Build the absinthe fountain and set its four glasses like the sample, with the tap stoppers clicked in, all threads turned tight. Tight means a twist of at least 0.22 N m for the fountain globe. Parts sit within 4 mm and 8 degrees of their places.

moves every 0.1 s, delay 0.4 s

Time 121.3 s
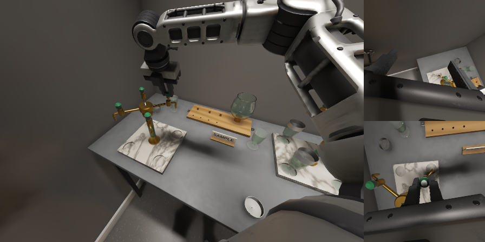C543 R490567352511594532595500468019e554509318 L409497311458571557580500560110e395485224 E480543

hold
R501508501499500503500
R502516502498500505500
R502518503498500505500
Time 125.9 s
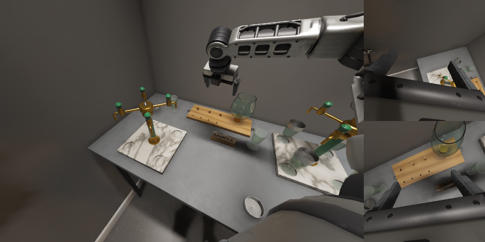C543 R548570368532585541579500438110e590514309 L409497311458571557580500560110e395485224 E480543

R544511513503506497500e514515492
R534509509502506497500
R519505505
R506501502
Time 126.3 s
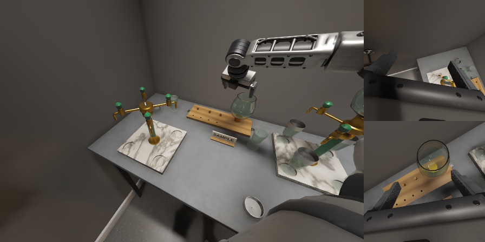C543 R571576374541581541571500430110e600519304 L409497311458571557580500560110e395485224 E480543

R500500500501500500500
hold
hold
hold
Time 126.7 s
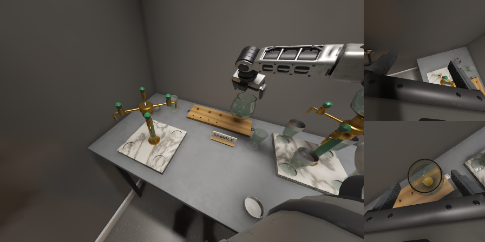C543 R583579378546579540566499425110e604524301 L409497311458571557580500560110e395485224 E480543

hold
hold
R499500500
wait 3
R507512507
R514524513
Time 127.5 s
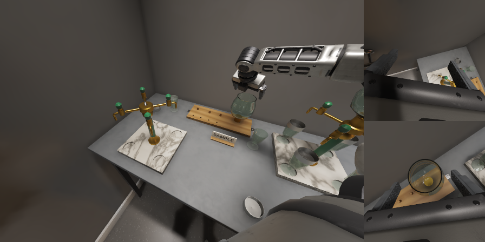C543 R583579378546579541566500425110e604524301 L409497311458571557580500560110e395485224 E480543

R515525513
R511518510
R505509505
hold
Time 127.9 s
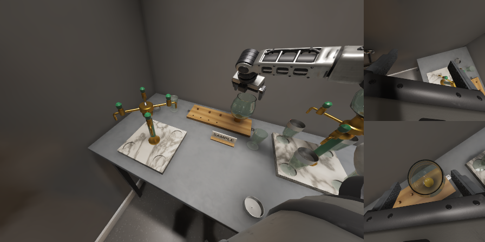C543 R585582380546579541566500425110e604524302 L409497311458571557580500560110e395485225 E480543

R500500500
hold
hold
hold
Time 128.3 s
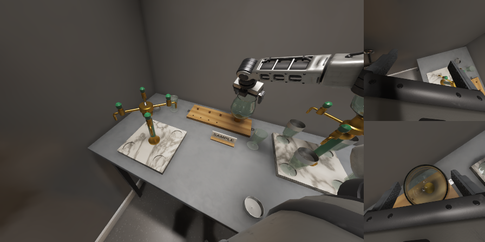C543 R589589383546579541566500425110e603527303 L409497311458571557580500560110e395485224 E480543

R500500500500500500473
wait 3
R500493500
R500479500
R494467499500496500500
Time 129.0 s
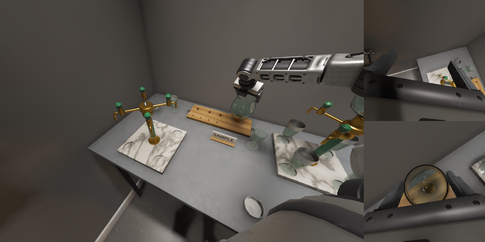C543 R589589383546579541566500425091e603527303 L409497311458571557580500560110e395485224 E480543

R484461496500488500500
R473464492500483501500e508490490
R464468488500481501500e505491493
R457472485499481500500e502491496
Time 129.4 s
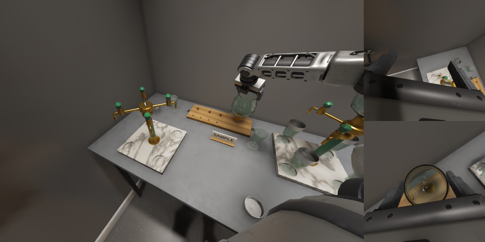C543 R589584383546579541567500425091e603526302 L409497311458571557580500560110e395485224 E480543

R453474483499481500500e499492499
R452475481500480501500e498490499
R453475479500480501500
R453473478499481500500
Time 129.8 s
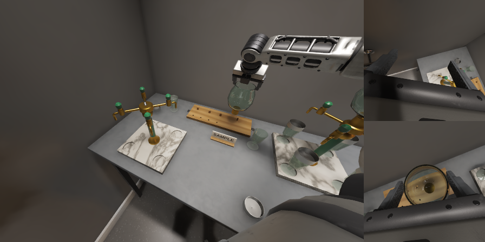C543 R576570379534580550583500444091e606523299 L409497311458571557580500560110e395485224 E480543

R454473477499481500500
R455472476500480500500
R457472475500480500500e492485501
R458472475500481501500e489483502
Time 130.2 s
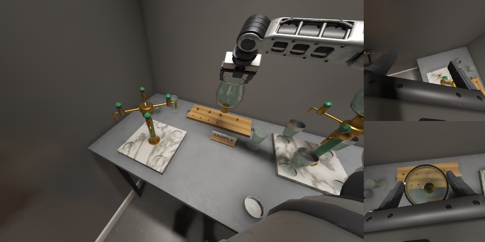C543 R556559371518581557596500471091e606519298 L409497311458571557580500560110e395485224 E480543

R458471475500481501500e488484503
R458472476500480500500e486484504
R457472477500480500500e484483505
R456473478500481500500e481483506
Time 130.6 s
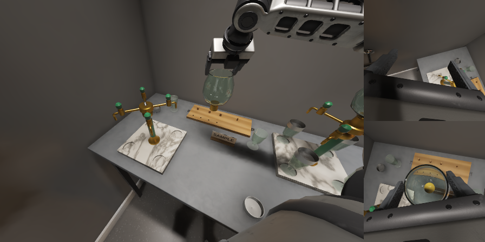C543 R537548361501581558600499500091e602513299 L409497311458571557580500560110e395485224 E480543

R455475480500481500500e478484507
R453478483500480500500e475485508
R450480485500480500500e471486509
R448483488501481501500e468488510
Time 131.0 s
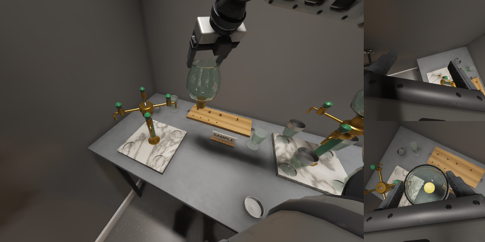C543 R518536351484582555596500528091e596507301 L409497311458571557580500560110e395485224 E480543

R446486492501481501500e465491511
R446490497501481501500e463495511
R445494501502480502500e462500512
R451498505502482502500e466504511
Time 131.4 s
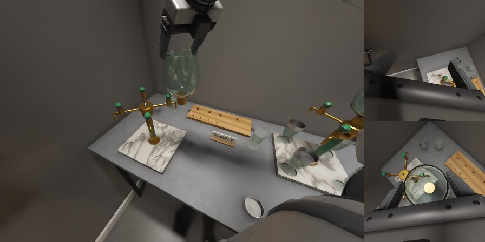C543 R497527344469582548583500555091e585500305 L409497311458571557580500560110e395485224 E480543

R461500508502486502500e473506509
R476501508501491502500
R490500504
hold
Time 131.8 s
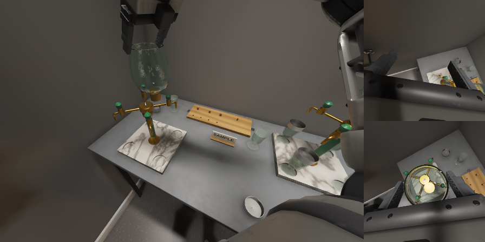C543 R474524343454580538564500577091e570498310 L409497311458571557580500560110e395485224 E480543

hold
hold
hold
hold
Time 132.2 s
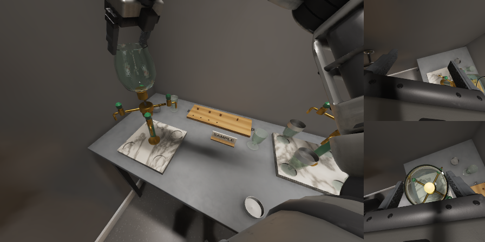C543 R465525346449579534555500583091e561500313 L409497311458571557580500560110e395485224 E480543

R501498500
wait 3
R501501499
R502504499
R501510499500500499500
R501514499
R500514499
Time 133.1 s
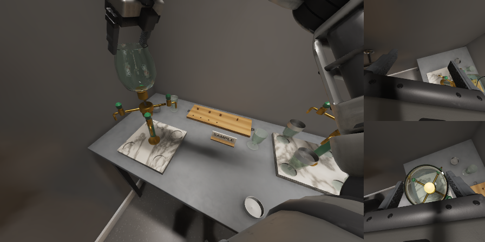C543 R465525346449579534555500583091e561500313 L409497311458571557580500560110e395485224 E480543

R501510500500501500500
R501506500500506500500
R501501501500513500500
R503501501500517500500
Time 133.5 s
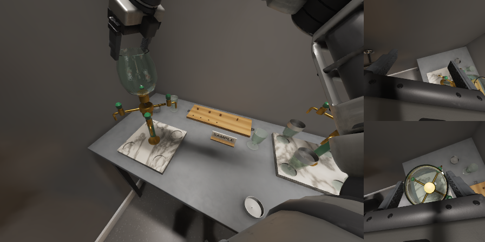C543 R465529346450579534555499583091e562501314 L409497311458571557580500560110e395485224 E480543

R503501501500517500500e491486493
R503501501500517499500
R503501501499517499500
R503501501499517499500
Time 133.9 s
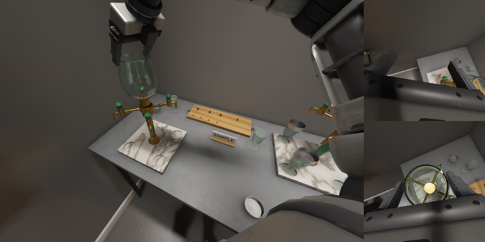C543 R466532346453579539563500578091e562501314 L409497311458571557580500560110e395485224 E480543

R503501501500517499500
R503501500500517500500
R503501500500517499500
R503501500499517499500
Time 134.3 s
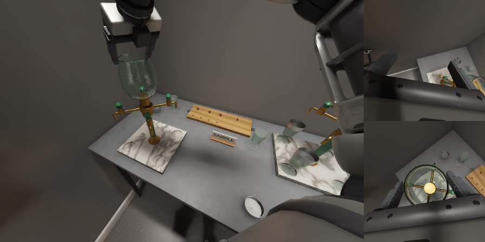C543 R466532347464579549580500560091e558496311 L409497311458571557580500560110e395485224 E480543

R503501500499517499500
R503501500500517500500e483493493
R503501500500515500500
R503501499500509500500
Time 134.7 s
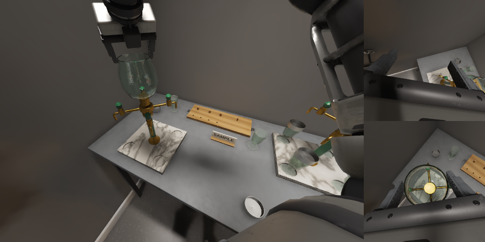C543 R467532347477579557593500538091e551493309 L409497311458571557580500560110e395485224 E480543

R502501499
hold
hold
R501502500499500500513
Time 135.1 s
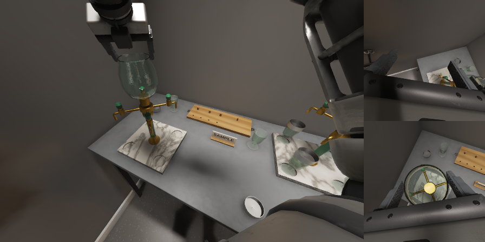C543 R468532347491579561599500514091e544490307 L409497311458571557580500560110e395485224 E480543

hold
R501500500500500500500
hold
R499500499498499499500
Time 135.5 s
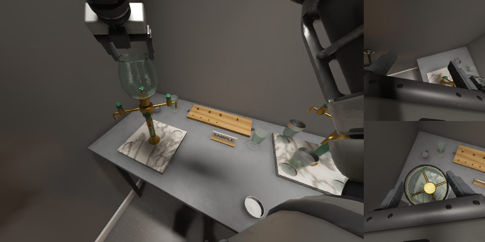C543 R468532347493579561599500511096e544490306 L409497311458571557580500560110e395485224 E480543

R499501499492496499500
R499502498487494498500
R500502498485493498500
R499503497484492497500
R500502497484492496500
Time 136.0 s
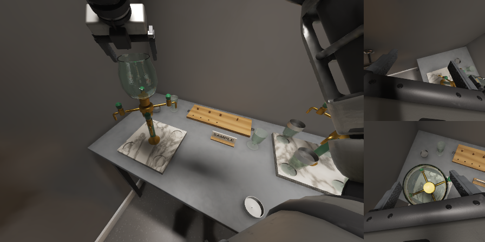C543 R468532347494580560599499512104e543490307 L409497311458571557580500560110e395485224 E480543

R500502497484493496500
R500502497484493496500
R500502497484492495500
R501501497485493494500
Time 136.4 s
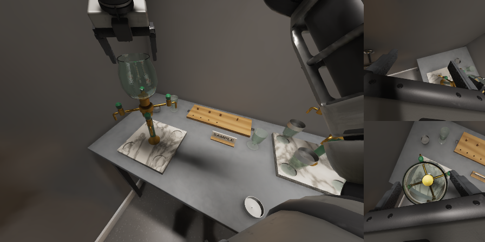C543 R468533346491591541598500522104e542494309 L409497311458571557580500560110e395485224 E480543

R501501497487494494500
R501500497489494496500
R501500498493485497500e486503497
R501500500497467498500
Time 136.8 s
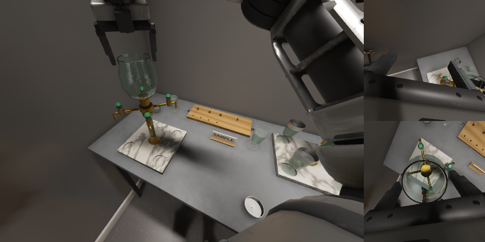C543 R468534345494598517595500533104e536499310 L409497311458571557580500560110e395485224 E480543

R500500500500454499500
R500500500500449500500e500501500
R500500500500448500500
R500500501500448500500
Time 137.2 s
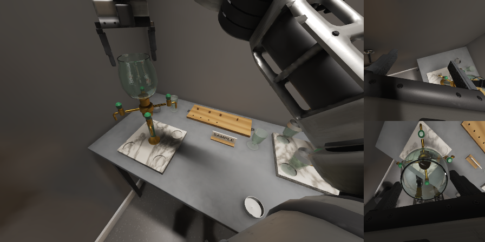C543 R468534344499600500589500546104e528501309 L409497311458571557580500560110e395485224 E480543

R500501500500448500500
R500500500500449501500e501501501
R500500500500460500500
R500499500501480500500
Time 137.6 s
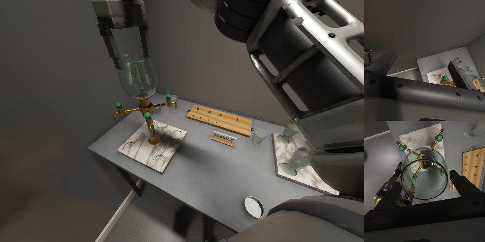C543 R468534344500600500537500593104e527502310 L409497311458571557580500560110e395485224 E480543

hold
R500500501500500500500
hold
hold
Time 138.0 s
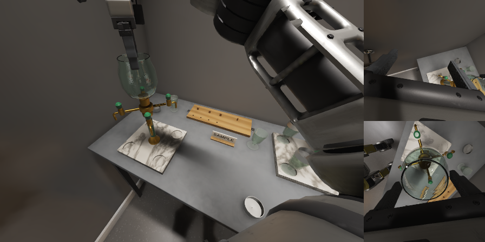C543 R468534344500600499468501595104e527503310 L409497311458571557580500560110e395485224 E480543

hold
R500500500500500500484
hold
hold
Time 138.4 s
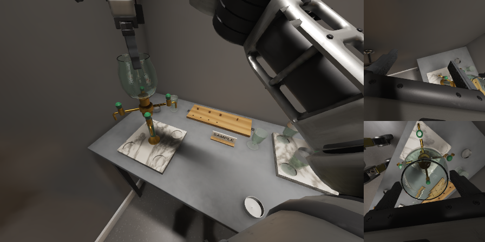C543 R468534344500600500464500593104e527503310 L409497311458571557580500560110e395485224 E480543

hold
R501500499500512500494
R501500499500534500500
R500500499500550500500
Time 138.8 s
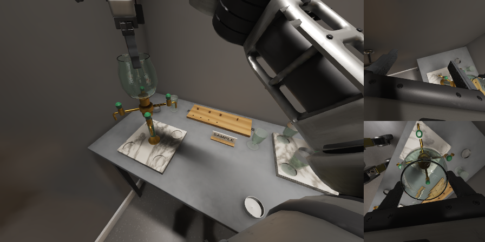C543 R468534344500600500464500593093e527503310 L409497311458571557580500560110e395485224 E480543

R500500499500556500500e501495498
R500500499500556500500
R501500499500556500500
R501500500500556500500
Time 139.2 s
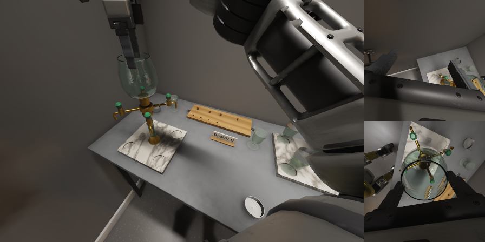C543 R468534344500600500495500600093e527503310 L409497311458571557580500560110e395485224 E480543

R501500500500556500500e499496499
R501500500500556500500
R501500500500556500500
R501500500500555500500e499495498
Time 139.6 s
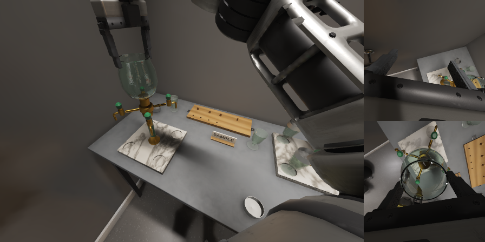C543 R468534344500600500571500571093e528502309 L409497311458571557580500560110e395485224 E480543

R501500500500555500500
R501499500500556500500
R501499500500556500500e499496497
R502499500500556500500
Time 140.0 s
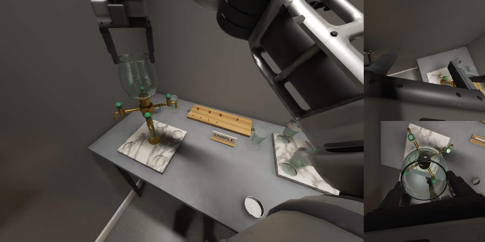C543 R468534344500600500600500496093e528501309 L409497311458571557580500560110e395485224 E480543

R502499500500556500500
R502499500500556499500e500495497
R502499500500556499500
R502500499500544499500
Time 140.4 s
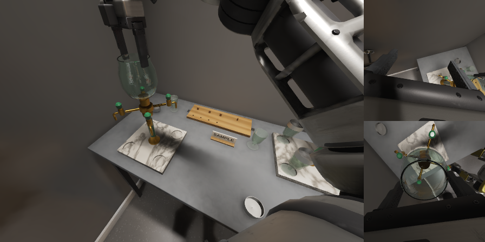C543 R468534344500600500565500424093e527499308 L409497311458571557580500560110e395485224 E480543

R502500499500522500500
hold
hold
R502500499500499499511
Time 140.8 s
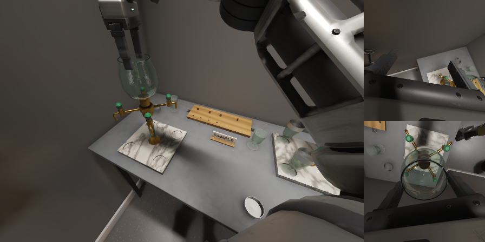C543 R468534344500600500490500401093e527498307 L409498311458571557580500560110e395485224 E480543

hold
hold
hold
R500500500500496500500
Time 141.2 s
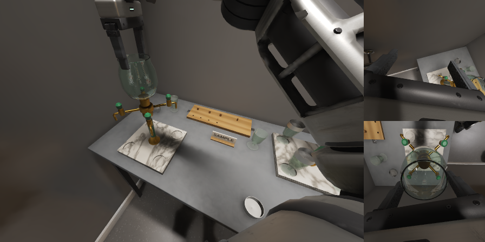C543 R468534344499600500479500402093e528498307 L409498311458571557580500560110e395485224 E480543

R500500500500478500500
R500500500500458500500e498502500
R500500501500448500500
R499499500500445500500
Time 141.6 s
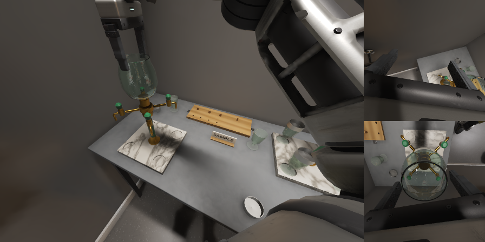C543 R468534344500600500480500402104e528498307 L409497311458571557580500560110e395485224 E480543

R500500500500445500500e500502502
R500500500500446500500
R500500500500446500500
R500501500499445500500
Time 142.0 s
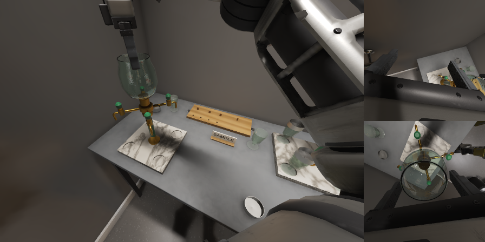C543 R468534344500600500540500408104e527498307 L409497311458571557580500560110e395485224 E480543

R500500500500445500500e500502502
R500500500500446500500
R500500500500446500500
R500501500500446500500e500502501
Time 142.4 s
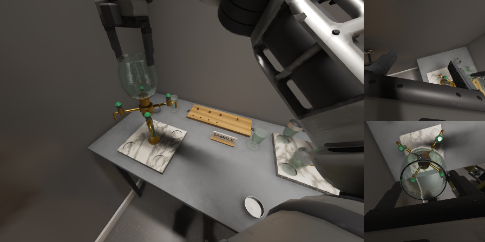C543 R468534344500600500594500465104e527500308 L409497311458571557580500560110e395485224 E480543

R500500500500446500500
R501499500500445500500
R500500500500445500500
R500500500500446500500e500501501
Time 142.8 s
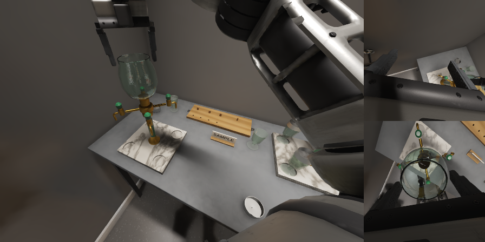C543 R468534344500600500590500543104e527501309 L409497311458571557580500560110e395485224 E480543

R500500500500446500500
R500500500500445500500
R500501500500445500500
R500500500500446500500e499501500
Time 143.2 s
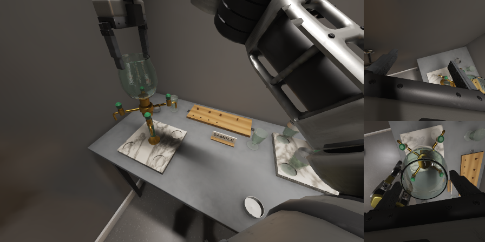C543 R468534344500600500531500595104e527503310 L409497311458571557580500560110e395485224 E480543

R500500500500446500500
R500499500500446500500
R500500500500445500500
R500500500500445500500e501500500
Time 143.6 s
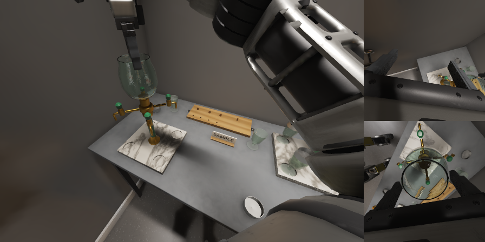C543 R468534344500600500453500588104e527504310 L409497311458571557580500560110e395485224 E480543

R500500500500446500500
R500500500500446501500
R500500500500445501500
R500500501500449500500e500500500
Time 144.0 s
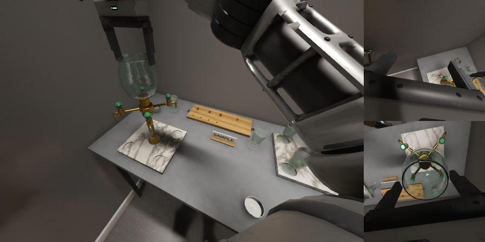C543 R468534344500600500404500527104e527505311 L409497311458571557580500560110e395485224 E480543

R500500500500468500500
R499500499500488500500
hold
hold
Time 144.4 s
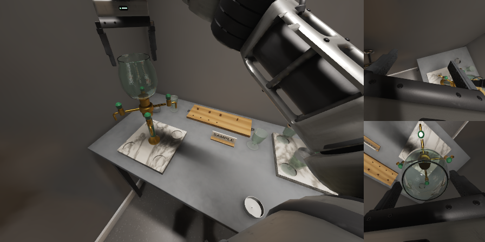C543 R468534344500600500413500450104e527506311 L409497311458571557580500560110e395485224 E480543

R500500501500501500484
hold
R500500500500500500500
hold
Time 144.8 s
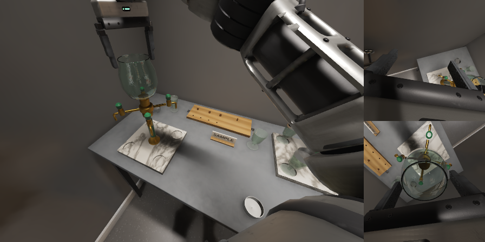C543 R468534344500600500424500434104e527506311 L409497311458571557580500560110e395485224 E480543

R501500500500504500500
R501500500500522500500
R501500500500542500500
R501500500500551499500
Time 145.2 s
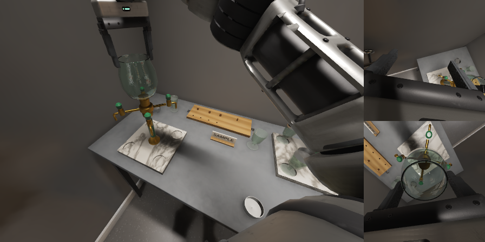C543 R468534344500600500424500435093e527506311 L409497311458571557580500560110e395485224 E480543

R501500500500553499500e500496497
R501500500500554500500
R501500500500554500500
R501500500500554499500
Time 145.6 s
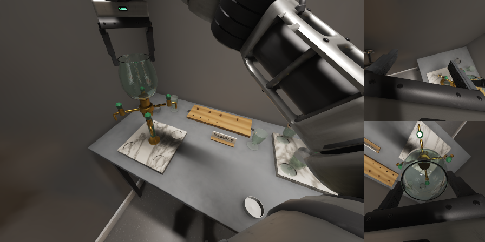C543 R468534344500600500404500471093e527506311 L409497311458571557580500560110e395485224 E480543

R501500500500553499500e500496497
R502500500500553499500
R502500500500554499500
R502500500500554500500
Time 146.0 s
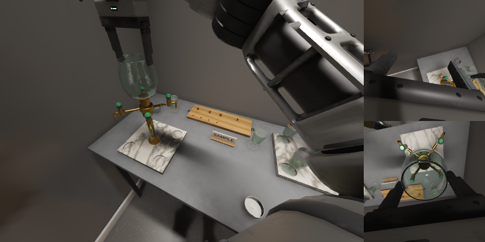C543 R468534344500600500412500548092e527505311 L409497311458571557580500560110e395485224 E480543

R502500500500554500500e501497499
R502500500500553499500
R502500499499553499500
R502500499499554500500e501496499
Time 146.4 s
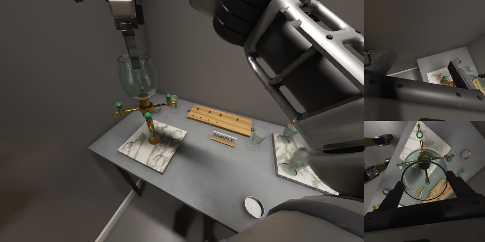C543 R468534344500600500472500596092e527503310 L409497311458571557580500560110e395485224 E480543

R502500499499554500500
R502500499499553499500
R502500499499553499500
R502500498500554500500e502494499
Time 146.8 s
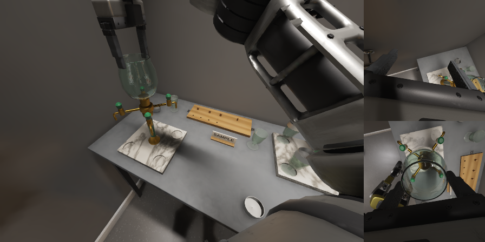C543 R468534344500600500549500587092e527503310 L409497311458571557580500560110e395485224 E480543

R502500498500554500500
R501500498499553500500
R501500498499553500500
R501500498500553500500e500495498
